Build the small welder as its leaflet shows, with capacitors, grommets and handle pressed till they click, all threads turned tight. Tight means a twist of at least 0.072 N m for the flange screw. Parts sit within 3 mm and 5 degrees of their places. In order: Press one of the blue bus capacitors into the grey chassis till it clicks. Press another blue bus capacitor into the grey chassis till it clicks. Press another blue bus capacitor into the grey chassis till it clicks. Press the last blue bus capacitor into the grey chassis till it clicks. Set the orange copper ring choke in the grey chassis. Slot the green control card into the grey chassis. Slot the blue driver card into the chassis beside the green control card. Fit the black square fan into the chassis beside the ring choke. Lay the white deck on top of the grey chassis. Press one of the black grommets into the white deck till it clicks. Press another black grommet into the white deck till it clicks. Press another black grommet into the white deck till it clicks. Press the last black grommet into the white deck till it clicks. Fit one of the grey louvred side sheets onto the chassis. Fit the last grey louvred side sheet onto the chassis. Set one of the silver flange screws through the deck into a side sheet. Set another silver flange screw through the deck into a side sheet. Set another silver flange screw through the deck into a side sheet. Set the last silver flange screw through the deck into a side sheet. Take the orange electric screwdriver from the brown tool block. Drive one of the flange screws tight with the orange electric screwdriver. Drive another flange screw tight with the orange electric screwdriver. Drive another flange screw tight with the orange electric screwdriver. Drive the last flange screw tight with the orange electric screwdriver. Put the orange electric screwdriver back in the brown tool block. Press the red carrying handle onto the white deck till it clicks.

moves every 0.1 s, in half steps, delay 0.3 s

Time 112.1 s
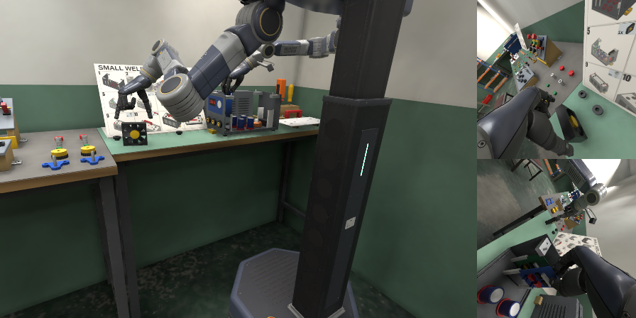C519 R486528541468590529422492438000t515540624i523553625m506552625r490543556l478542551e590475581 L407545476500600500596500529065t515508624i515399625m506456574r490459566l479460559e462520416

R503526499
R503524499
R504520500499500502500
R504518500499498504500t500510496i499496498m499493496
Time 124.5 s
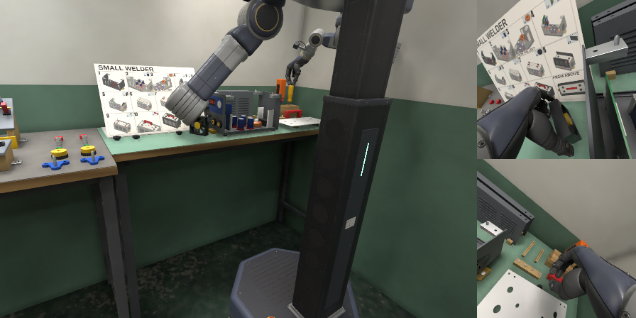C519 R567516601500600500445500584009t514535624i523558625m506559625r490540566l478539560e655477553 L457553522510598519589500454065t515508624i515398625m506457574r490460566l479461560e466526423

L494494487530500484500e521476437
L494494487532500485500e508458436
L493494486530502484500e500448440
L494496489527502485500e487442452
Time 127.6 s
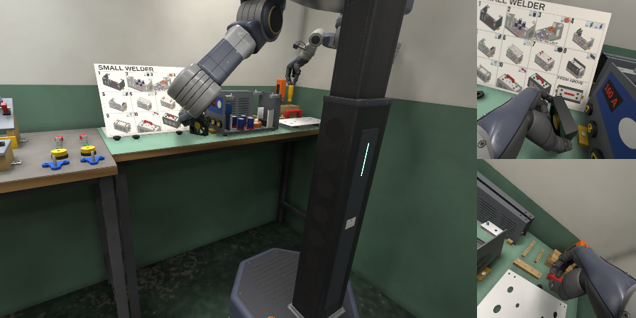C519 R567516601500600500445500584009t514535624i523558625m506559625r490540566l478539560e655478554 L456557522533571563588500453052t515500625i515408626m506457572r490460564l479461558e472514400

Li500509500m500500497
Lm500500497r500500497
Lm500500497r500500497l500500498
hold
Lm500500497r500499497l500500498
Lt501488501i501512501l500499499
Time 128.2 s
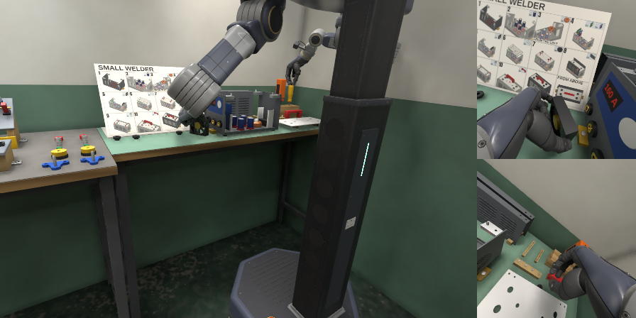C519 R567516601500600500445500584009t514535624i523558625m506559625r490540566l478539560e655478554 L456557522533571562588500453051t515499624i515409625m506456567r491460559l479460554e472514400

Lt501479500i501521500m500499498r499499499
L501496498t502473499i502526499r499499499
L501482498t502472498i502527498m500499499l500499499e486486499
L501464498i502527498r500499499e473472498
L501442498r500499499e467462496
L501422498e467458497
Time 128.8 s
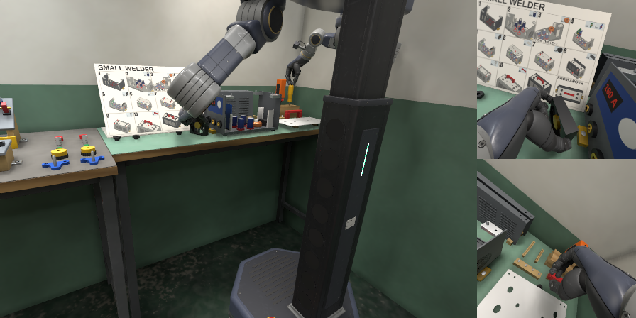C519 R567516601500600500445500584009t514535624i523558625m506559625r490540566l478539560e655478554 L456556522533571563588500453051t515498625i515409626m506455564r490458557l479459552e471513400

L501408498e464452498
L501400498e461444500
L500398500e458436503
L504398501e459432505
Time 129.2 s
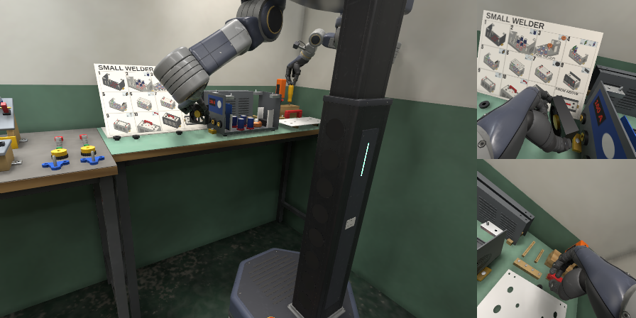C519 R566516601500600500445500584009t514535624i523558625m506559625r490540566l478539560e655478554 L456540522533571562588500453051t515498624i515409626m506455563r490458556l478459551e464504399

L513400505503502499500e463434511
L525406514503506497500
L545424529506510496500
L562446540509514493500
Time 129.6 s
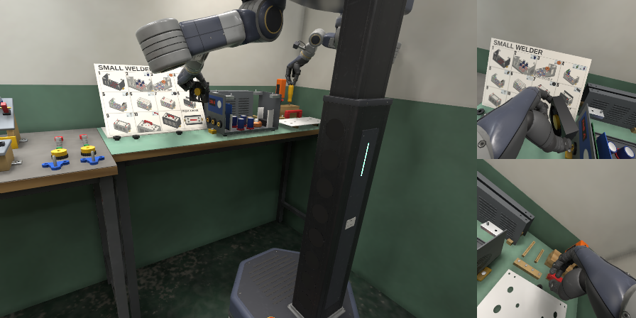C519 R566516601500600500445500584009t514535624i523558625m506559625r490540566l478539560e655478554 L457518523534571562588500452051t515498624i515409626m506455563r490458556l478459551e455489400

L574476547510518491500
L579500551510520491500
L581516552512520492500
L579524551512520492500e491562572
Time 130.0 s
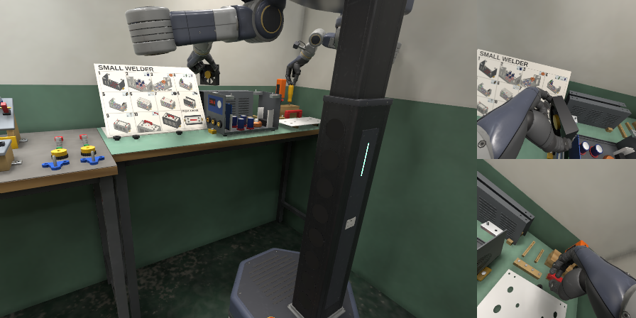C519 R567516601500600500445500584009t514535624i523558625m506559625r490540566l478539560e655478554 L470506531544565562582499443051t515498624i515409626m506455563r490458556l478459551e447487410

L579528551509518493500e494558575
R501500498 L581528552509518493500e501558578
L581530552510520491500e510558571
L579528551510520491500e516554567
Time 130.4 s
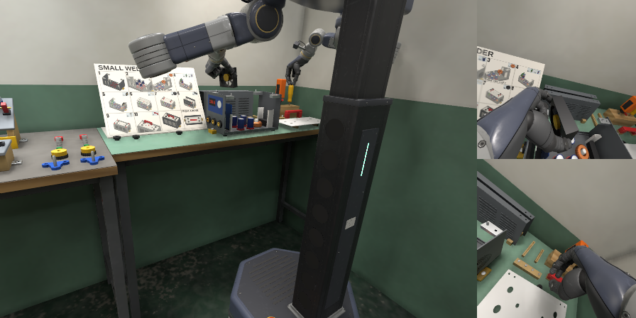C519 R566516601500600500445500584009t514535624i523558625m506559625r490540566l478539560e655478554 L491511544558557558572499430051t515498624i515409626m506455563r490458556l478459551e443500427

L577528550510518491500e520550568
L579528549510518491500t500472498m500500499r500499499e523546567
L578530548510518491500
L570530545509518493500
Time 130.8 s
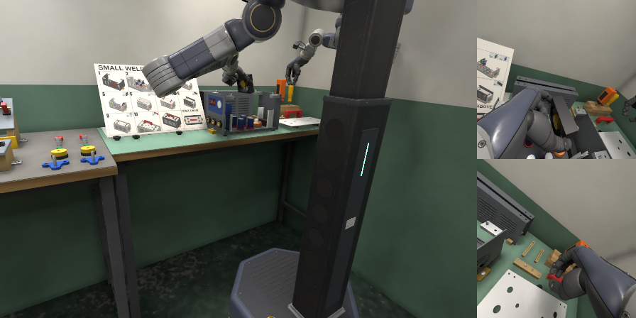C519 R566517601500600500445500584009t514535624i523558625m506559625r490540566l478539560e655478554 L509517556570548553560500420051t515498624i515409626m506455563r490458556l478459551e447512443

L544530530507510494500
L519530512504502495500
L507526503504500495500
L507520505505500493500t503472499
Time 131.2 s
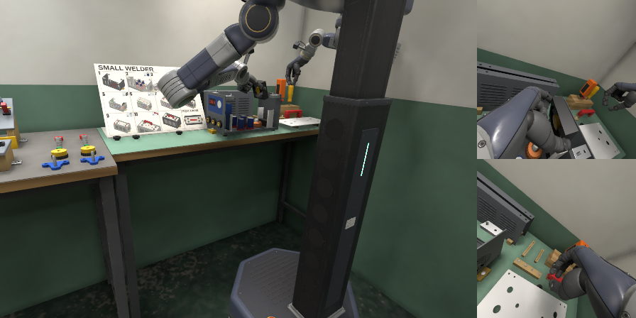C519 R567517601500600500445500584009t514535624i523558625m506559625r490540566l478539560e655478554 L522523564577542547552501414051t514498624i515409626m506455562r490457556l478459551e453520454

L507518505504500495500
L507516503503500497500
L504508500
L503504499501500498500
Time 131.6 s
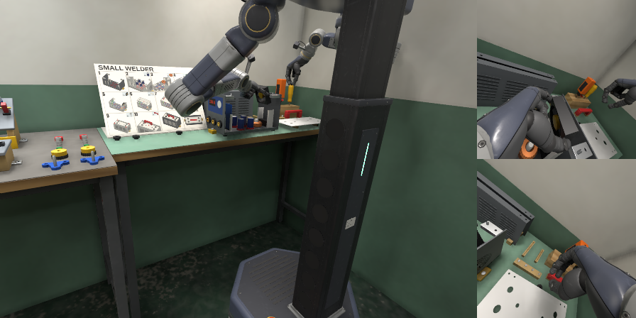C519 R567516601500600500445500584009t514535624i523558625m506559625r490540566l478539560e655478554 L524529566579537548551502414051t514498624i515409626m506455562r490457556l478459551e457525453

hold
hold
hold
hold
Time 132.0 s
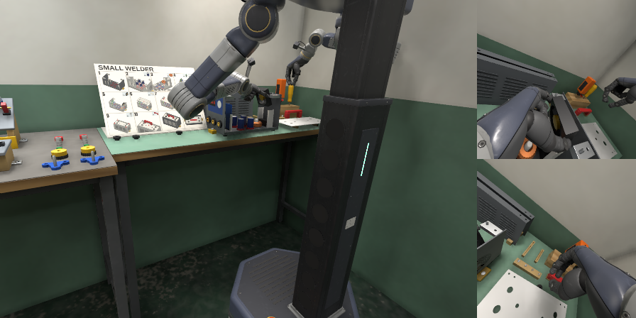C519 R567517601500600500445500584009t514535624i523558625m506559625r490540566l478539560e655478554 L525530567580536548551502414051t514498625i515409625m506455562r490457556l478459551e459527452

hold
L504504500500498500500
L508508501
L510510502499498502500
L510510502497498501500
L508512501496498505500
L506510500494498509500e500498515
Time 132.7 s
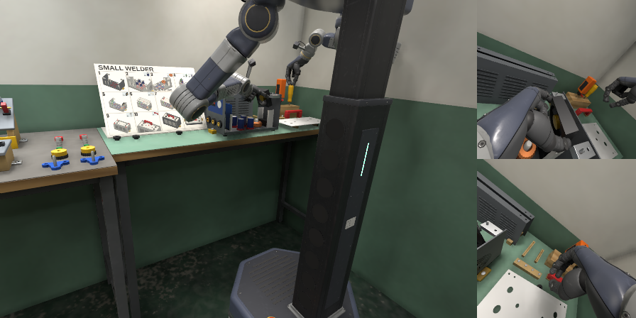C519 R566517601500600500445500584009t514535624i523558625m506559625r490540566l478539560e655478554 L525531567579536549552501415050t515497625i515409625m506455562r490457556l478459551e461529453

L507508503493498512500
L507508505492500514500
L507508505489500517500
L507506503488500519500
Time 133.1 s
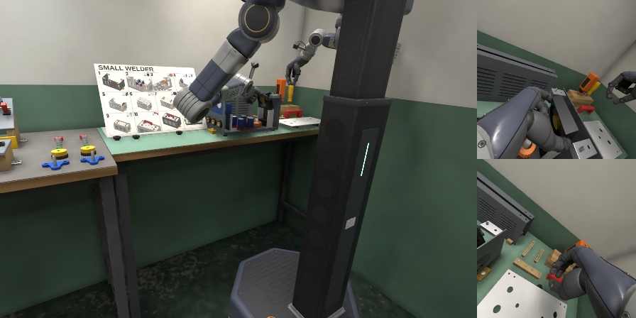C519 R567516601500600500445500584009t514535624i523558625m506559625r490540566l478539560e655478554 L527534568577542549553501415050t515498625i515409625m506455562r490457556l478459551e462529456

L509508504489500517500
L513512505489500517500
L515518506487500516500
L518522509487500516500
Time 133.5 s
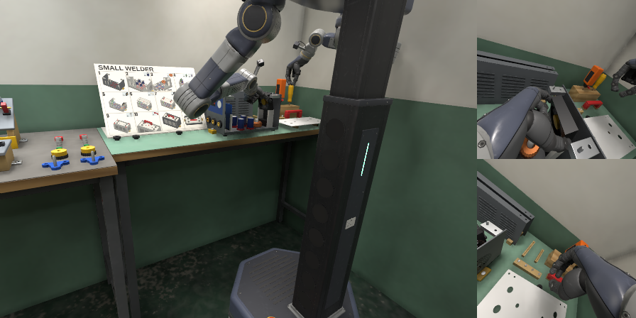C519 R566516601500600500445500584009t514535624i523558625m506559625r490540566l478539560e655478554 L528536569570555545553501415050t516498625i515409625m506455562r490457556l478459551e460526463

L518530509490500513500e504490534
L517534507492500510500
L513536505
L511532504494502504500
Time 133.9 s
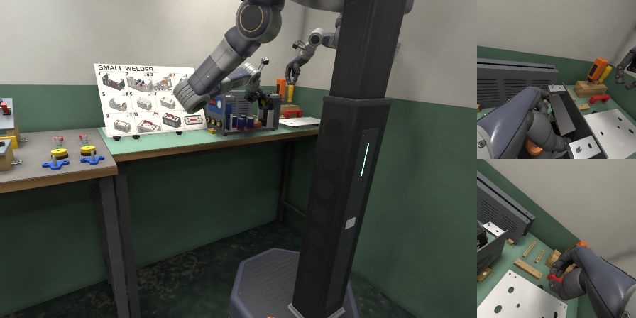C519 R566516601500600500445500584009t514535624i523558625m506559625r490540566l478539560e655478554 L529538569563566541553502415051t517498625i515409625m506455562r490457556l478459551e460523470

L510528502
L510526502
L512526503495500502500
hold
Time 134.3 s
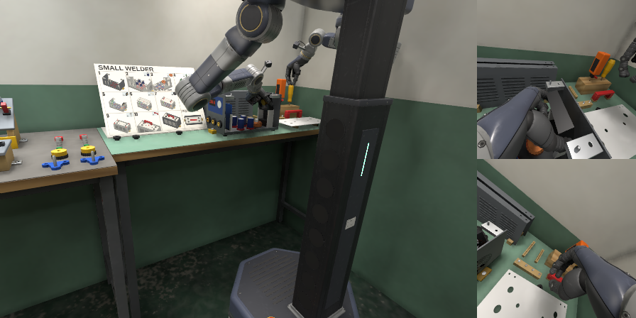C519 R566516601500600500445500584009t514535624i523558625m506559625r490540566l478539560e655478554 L529540570561568539553501415051t519499624i516410625m506455562r490457556l478459551e460523471

hold
hold
hold
L508514501497500501500
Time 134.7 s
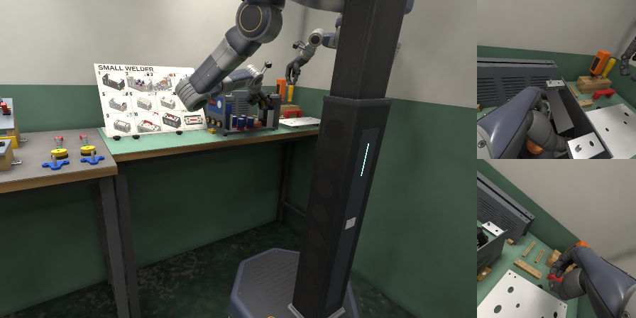C519 R566516601500600500445500584009t514535624i523558625m506559625r490540566l478539560e655478554 L529541570561568539553501415051t519499624i516410625m506455562r490457556l478459551e460523471

L507508499
L503502497500500500500
L501496496501500498500
L499490493504500495500
L495484491508500490500
L487480488510500487500t502473499
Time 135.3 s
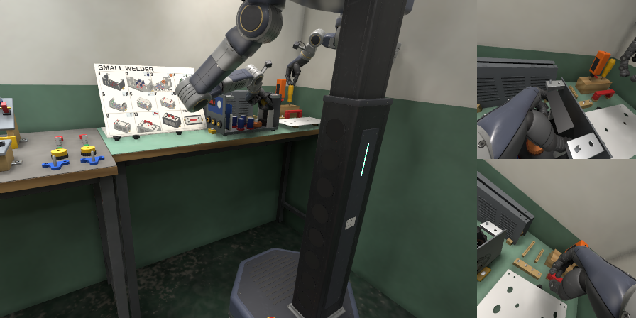C519 R567517601500600500446500584009t514535624i523558625m506559625r490540566l478539560e655478554 L530540570562568540553501416051t518498625i515410625m506455562r490457556l478459551e460524470

L482476486508500486500
L473466481506500490500e475486471
L463456474504500495500
L448448464497496503500
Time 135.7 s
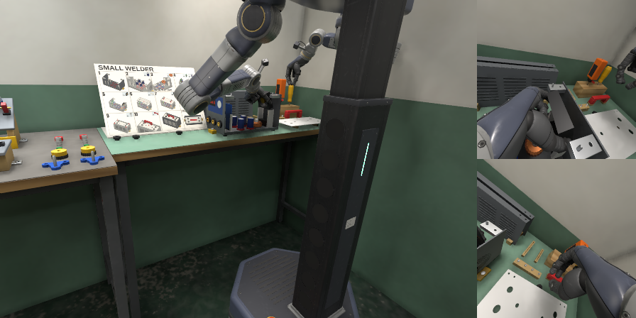C519 R567516601500600500445500584009t514535624i523558625m506559625r490540566l478539560e655478554 L527536568567560544554501416051t517498624i515409625m506455562r490457556l478459551e460526463

L436444455489492511500e450444480
L426454447486486514500e451444472
L419466444486482514500e461452457
L415472442486482514500e469456449
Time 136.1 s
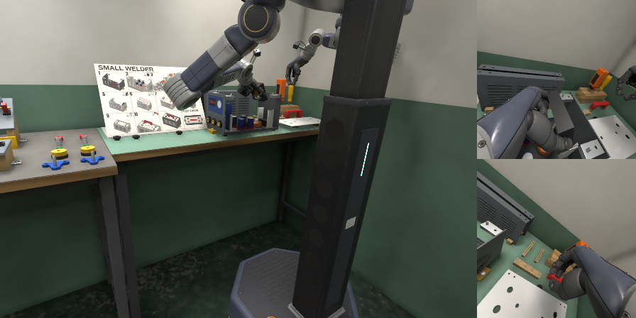C519 R567516601500600500445500584009t514535624i523558625m506559625r490540566l478539560e655478554 L514524560563563545558500418051t517498625i515409625m506455562r490457556l478459551e451517458

L413474442486480514500e472454446
L413474442486480514500e477454445
L415472442487480512500e480452442
L415474442487480512500t503472499e486452443
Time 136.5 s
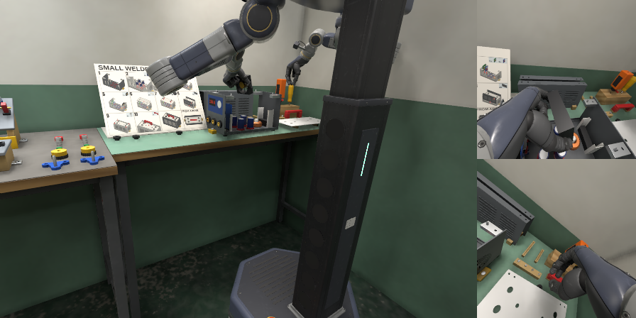C519 R567516601500600500445500584009t514535624i523558625m506559625r490540566l478539560e655478554 L498519549551572546568498426051t517498625i515409625m506455562r490457556l478459551e443507446

L415474442486480514500e491452442
L415480442486480514500e498458441
L415492444487480512500e506468436
L422518447487482512500e516486438
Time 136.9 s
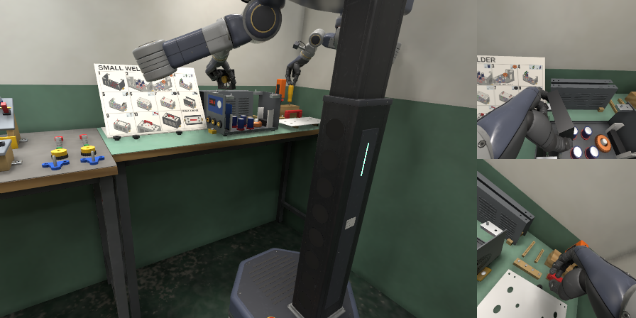C519 R566516601500600500445500584009t514535624i523558625m506559625r490540566l478539560e655478554 L478514536537581545578498438051t518498625i515410625m506455562r490457556l478459551e440497433

L431544453487484510500e525506443
L452574468493488508500e531530454
L473594481496492505500e536546465
L488600491e538552474
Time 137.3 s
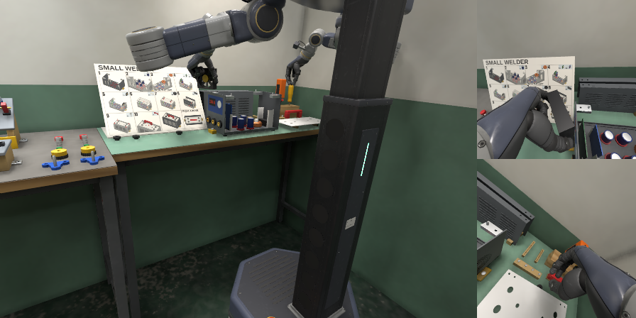C519 R566516601500600500445500584009t514535624i523558625m506559625r490540566l478539560e655478554 L459520524523589540587500451051t519498625i515410625m506455562r490457556l478459551e444494419

L497602497e538550481
L501604496e538548485
L503600497e536544491
L503574499e527532496
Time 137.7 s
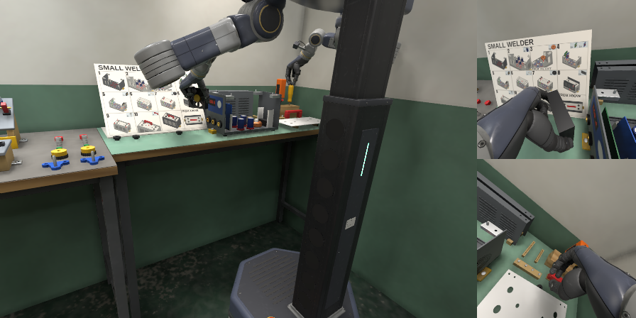C519 R566516601500600500445500584009t514535624i523558625m506559625r490540566l478539560e655478554 L456540523521589540588501452051t519498625i515410625m506455562r490457556l478459551e453505413

L501546498
L501524498t500472499
L499510497
hold
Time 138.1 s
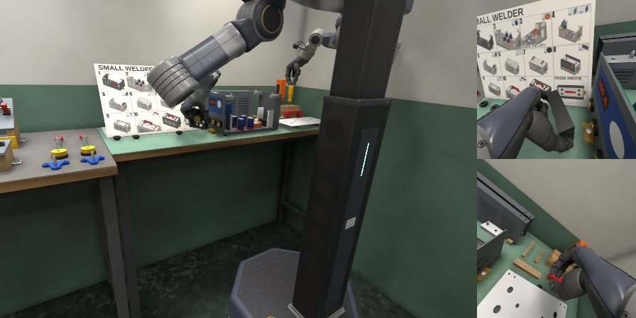C519 R566516601500600500445500584009t514535624i523558625m506559625r490540566l478539560e655478554 L457557523521589540588501452051t519498625i515410625m506455562r490457556l478459551e459512411

hold
L501498498
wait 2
L501510498503500499500
L501518498507498499500
L499518497507498499500
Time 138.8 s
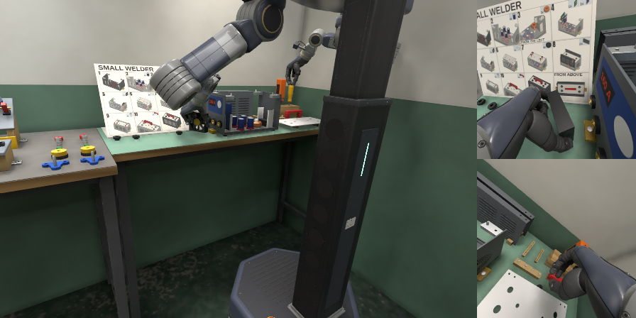C519 R566516601500600500445500584009t514535624i523558625m506559625r490540566l478539560e655478554 L456559523521589540588501452051t518498625i515410625m506455562r490457556l478459551e460513411

L499512497
L501506498
hold
hold
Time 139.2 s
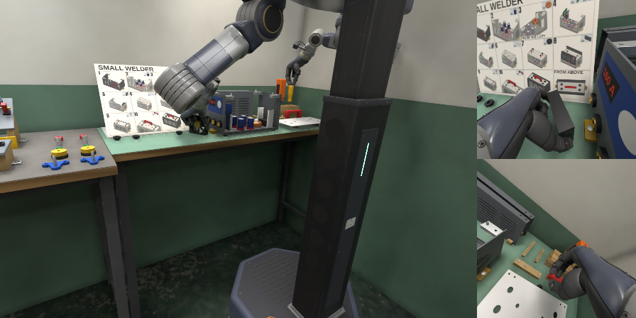C519 R566516601500600500445500584009t514535624i523558625m506559625r490540566l478539560e655478554 L456562523521588543588502453051t518498625i515410625m506455562r490457556l478459551e463515409

Lt500486500i500514500
Lt499500500i500500501
Lt500502500i500499500
Lt500503500i500498500
Lt500503500i500497500
Lt499507500i500492500m500501503r500501502l500501502
Lt498508500i501489499m500501507r500503503l501503503
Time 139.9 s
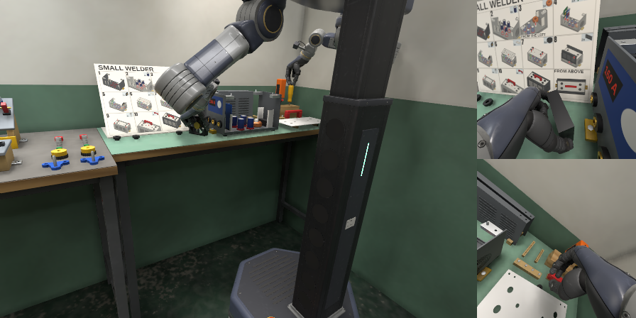C519 R566517601500600500445500584009t514535624i523558625m506559625r490540566l478539560e655478554 L456562523521588543588501453055t518501624i515407625m506455562r490457556l478459551e463515409

Lt498505500i501491498m500502507r500502506l500502505
L501500498i501495498m500501507r500501504l500501503
Lt499500500m500500505l500500502
Li500498499m500499504r500500502l501500502
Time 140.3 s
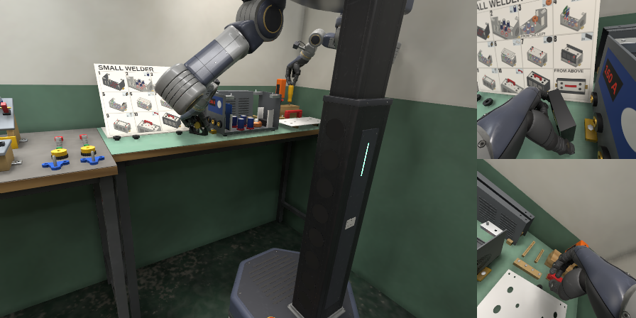C519 R566516601500600500445500584009t514535624i523558625m506559625r490540566l478539560e655478554 L456563523521588543588501453067t517508624i515396624m506456567r490459558l479461553e463515409

Li500498499
Lr500500502
Lr500500502l500500502
Lr500500502
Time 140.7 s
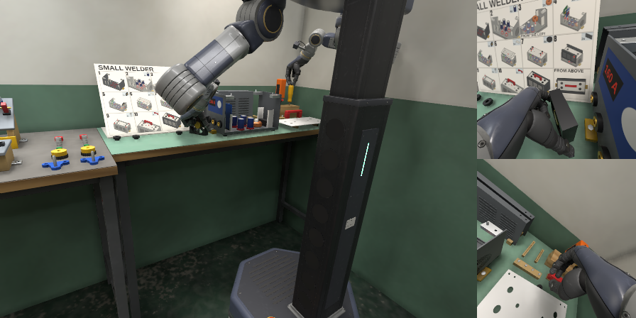C519 R566516601500600500445500584009t514535624i523558625m506559625r490540566l478539560e655478554 L456563523521588543588502453067t515509624i515397625m506456574r490459563l479461557e463515409

L500490496506500496500t500499500i500499500r500500502l500500502
L496474488514502491500i499500500r500500502
L494462483520502488500
L494458483522502487500i500501500
L493462484522502489500
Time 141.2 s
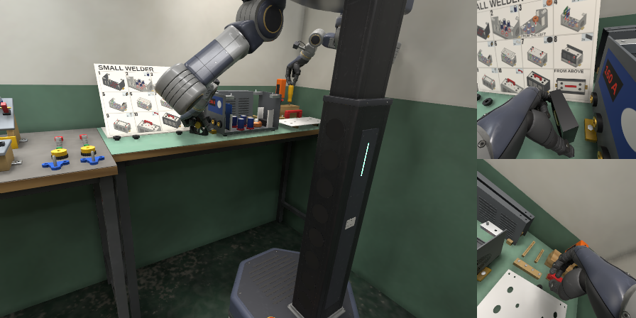C519 R566517601500600500445500584009t514535624i523558625m506559625r490540566l478539560e655478554 L456561522523586546588501453066t515508624i515398625m506456574r490459565l479461559e464513406

L494468487517502490500
L496476490512502492500
L498486495509500495500
L500494496505500498500
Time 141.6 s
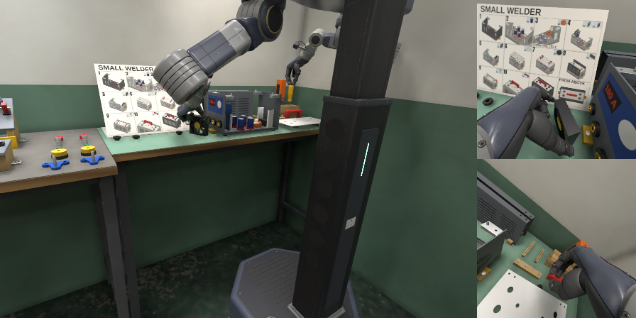C519 R566516601500600500445500584009t514535624i523558625m506559625r490540566l478539560e655478554 L455552519531575558588501452065t515508624i515399625m506456574r490459566l479461560e465505398

hold
hold
hold
hold
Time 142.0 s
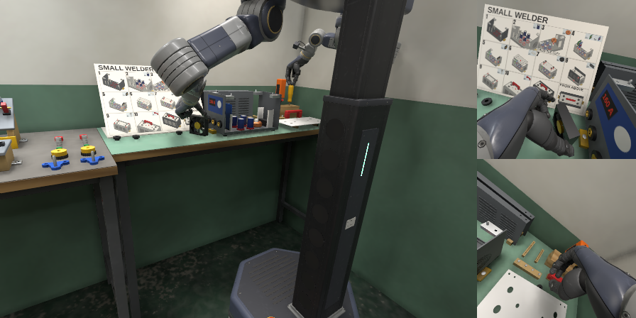C519 R566516601500600500445500584009t514535624i523558625m506559625r490540566l478539560e655478554 L454550519534571562587500452065t515508624i515399625m506456574r490459566l479461560e465502397

hold
L506516507
L510532513
L510536513
L509530510
L507516505
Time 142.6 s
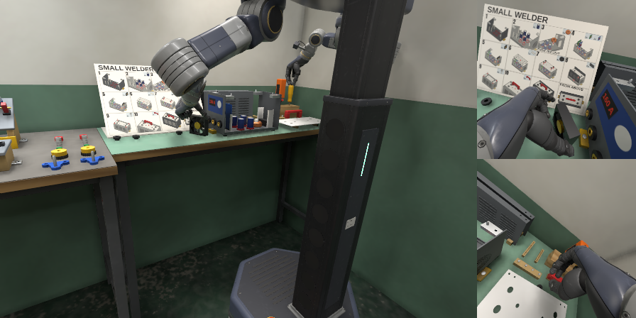C519 R566516601500600500445500584009t514535624i523558625m506559625r490540566l478539560e655478554 L455552520534571562587500451065t515508624i515399625m506456574r490459566l479461560e467506398

hold
hold
Lt500494500i500506500
Li500507500
